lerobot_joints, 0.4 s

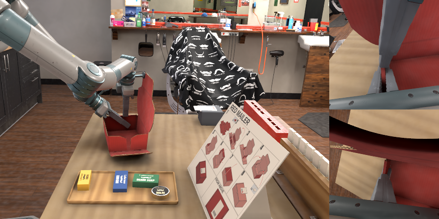R joints 51 6 -69 76 56 -80 61, 591 102 89, 0 27 -96, 1 -96 -27, 0. L joints 36 29 -86 102 -12 -73 90, 599 108 32, 77 1 -64, 1 -100 0, 10. Torso joints 866. Base. Camera 397 -1377 594, 24 92 -31, 97 -24 3
{"right_j1.pos": 50.9, "right_j2.pos": 5.8, "right_j3.pos": -69.2, "right_j4.pos": 76.3, "right_j5.pos": 55.9, "right_j6.pos": -80.0, "right_j7.pos": 60.8, "right_grip.pos": 0, "left_j1.pos": 36.3, "left_j2.pos": 28.8, "left_j3.pos": -85.6, "left_j4.pos": 101.7, "left_j5.pos": -12.2, "left_j6.pos": -72.9, "left_j7.pos": 90.3, "left_grip.pos": 7, "t1.pos": 865.8, "forward.pos": 0.0, "left.pos": 0.0, "turn_left.pos": 0.0}

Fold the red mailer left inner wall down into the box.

{"right_j1.pos": 50.8, "right_j2.pos": 12.3, "right_j3.pos": -68.2, "right_j4.pos": 89.3, "right_j5.pos": 56.6, "right_j6.pos": -85.9, "right_j7.pos": 65.8, "right_grip.pos": 0, "left_j1.pos": 36.0, "left_j2.pos": 29.0, "left_j3.pos": -85.7, "left_j4.pos": 101.9, "left_j5.pos": -12.6, "left_j6.pos": -73.0, "left_j7.pos": 90.5, "left_grip.pos": 0, "t1.pos": 864.8, "forward.pos": 0.0, "left.pos": 0.0, "turn_left.pos": 0.0}
